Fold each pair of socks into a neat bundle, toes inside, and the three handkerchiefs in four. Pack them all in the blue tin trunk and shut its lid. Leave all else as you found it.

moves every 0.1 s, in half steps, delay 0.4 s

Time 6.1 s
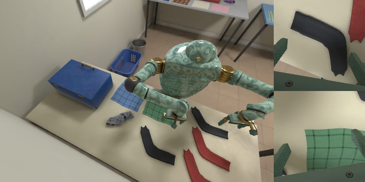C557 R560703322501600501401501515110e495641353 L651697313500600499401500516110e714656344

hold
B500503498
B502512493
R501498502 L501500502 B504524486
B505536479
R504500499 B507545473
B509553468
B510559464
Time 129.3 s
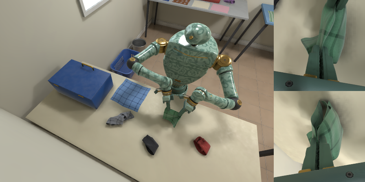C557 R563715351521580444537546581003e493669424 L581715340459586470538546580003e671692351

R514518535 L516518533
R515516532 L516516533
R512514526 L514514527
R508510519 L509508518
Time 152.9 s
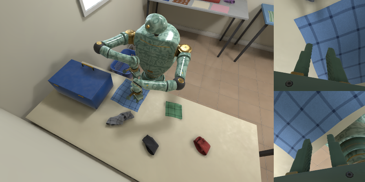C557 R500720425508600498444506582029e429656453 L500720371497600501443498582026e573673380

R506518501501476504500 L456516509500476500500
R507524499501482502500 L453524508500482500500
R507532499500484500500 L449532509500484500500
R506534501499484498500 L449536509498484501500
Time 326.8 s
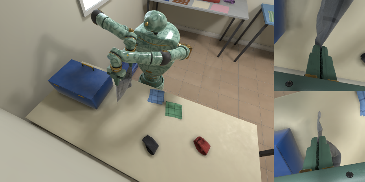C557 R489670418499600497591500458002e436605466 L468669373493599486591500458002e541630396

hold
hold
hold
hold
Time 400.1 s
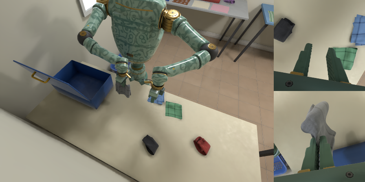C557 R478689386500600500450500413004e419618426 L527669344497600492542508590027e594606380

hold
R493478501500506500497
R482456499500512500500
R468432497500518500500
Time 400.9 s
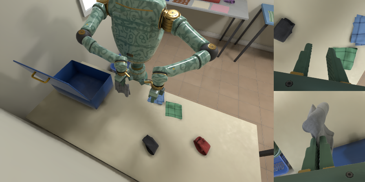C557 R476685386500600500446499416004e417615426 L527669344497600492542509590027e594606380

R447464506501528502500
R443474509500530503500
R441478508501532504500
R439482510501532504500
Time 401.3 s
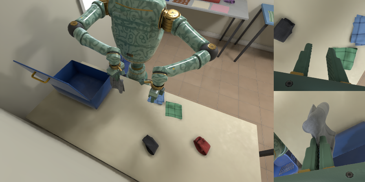C557 R467670386500600500433500426004e409604428 L527669344497600492542509590027e594606380

R436482509501532504500
R432484510501532504500
R430486511502532503500
R429490513502532503500
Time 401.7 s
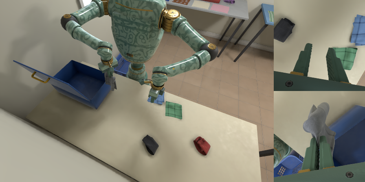C557 R453663387498600500417498444004e399596434 L527669344497600492542509590027e594606380

R427492511501532504500
R426496512499532506500
R424498513499534506500
R420502514499532506500
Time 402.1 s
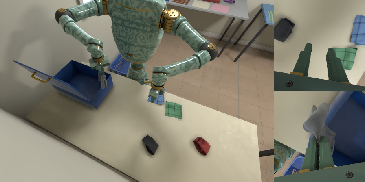C557 R439660390496600502406497465004e391592441 L527669344497600492542509590027e594606380

R415504515501532507500
R411506516499532508500
R411508519499532508500
R411510519499532508500
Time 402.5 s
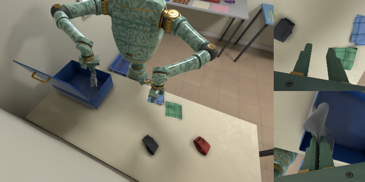C557 R423659392493600503401493489004e384590448 L527669344497600492542509590027e594606380

R412512520499532508500
R418514521498532507500
R420516522499528508500
R425520521501520507500
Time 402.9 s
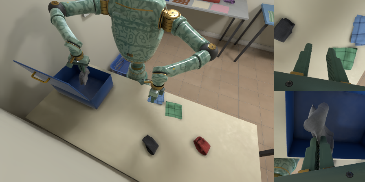C557 R407661396489599505401488509004e379590455 L527669344497600492542509590027e594606380

R426526522501512507500
R430534524501506507500
R431540526502504509500
R434544526502506509500
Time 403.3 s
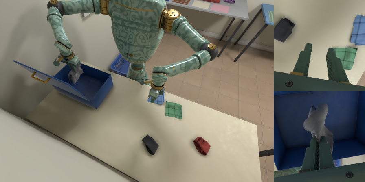C557 R389664400485599507406483531004e374591462 L527669344497600492542509590027e594606380

R438546525502506509500
R449546522501506507500
R456544519501504507500
R464542515
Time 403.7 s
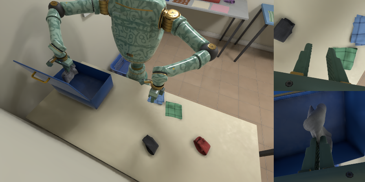C557 R372672406480597510410478537004e371597469 L527669344497600492542509590027e594606380

R470540513501502504500
R473540511
R476540511
R477540510500500503500
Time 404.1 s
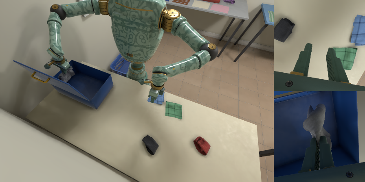C557 R362682410475596512413473540004e370602471 L527669344497600492542509590027e594606380

R480540510
R485542507501500502500
R488540504501500502500
R494532502
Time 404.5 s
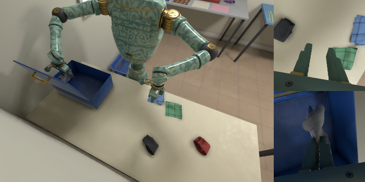C557 R357690413474596513413471541004e370606471 L527669344497600492542509590027e594606380

R498522501500500503500
hold
R501502502
hold
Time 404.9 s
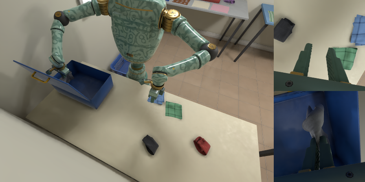C557 R353699414473595513414470540004e372610470 L527669344497600492542509590027e594606380

hold
hold
hold
hold
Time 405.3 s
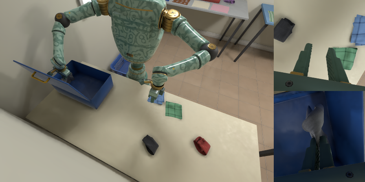C557 R353702414472595513414469540004e372612469 L527669344497600492542509590027e594606380

hold
hold
hold
hold
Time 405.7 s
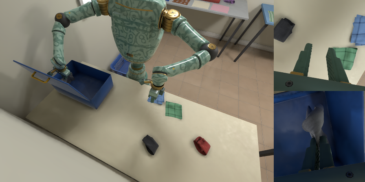C557 R353702414472595513414469540004e372612469 L527669344497600492542509590027e594606380

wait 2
R498504501
R497510502
R497516502
R497520502
R498520501
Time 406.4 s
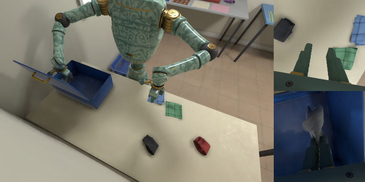C557 R353702414472595513414469540004e372612469 L527669344497600492542509590027e594606380

R502518499
R508516497
R515516496501500502500
R524516492
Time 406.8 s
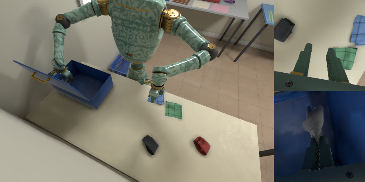C557 R352706415472595514414469540004e373615468 L527669344497600492542509590027e594606380

R530514487500500503500
R533514484500500503500
R538514483
R537514486501500502500
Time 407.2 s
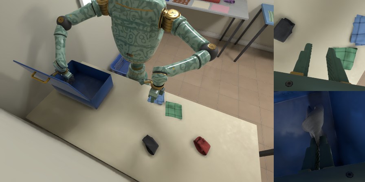C557 R353709414472595514414468540004e374616467 L527669344497600492542509590027e594606380

R537516486e517506474
R533518487501500502500
R527518486
R524520489500500503500
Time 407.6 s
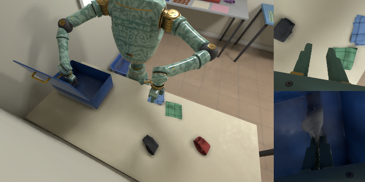C557 R360712411470594514415467540004e377619462 L527669344497600492542509590027e594606380

R524522489501500504500
R525524490
R525524490502500503500
R523524490501500504500
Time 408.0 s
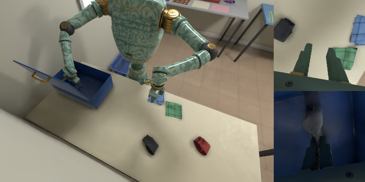C557 R368717407469594515415466540004e381621456 L527669344497600492542509590027e593606380

R519526492
R518524494500500503500
R518524494502500503500
R517522492
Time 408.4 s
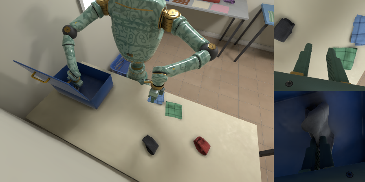C557 R373722405466593516416463539004e386626452 L527669344497600492542509590027e593606380

R515522493500500503500
R513522495500500503500
R512520496
R513520495501500502500
